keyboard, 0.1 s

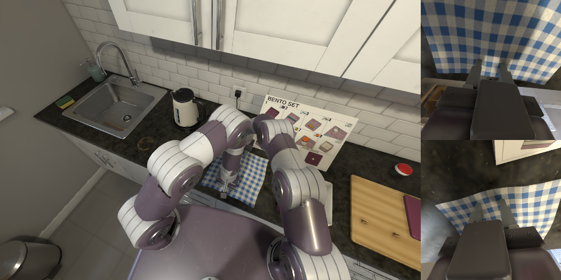R 172 809 497, 0 100 1, 90 0 -44, 40. L 77 815 303, 0 100 0, 89 0 -45, 41. Base. Camera 828, 0 81 58, 100 0 0

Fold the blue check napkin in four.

-
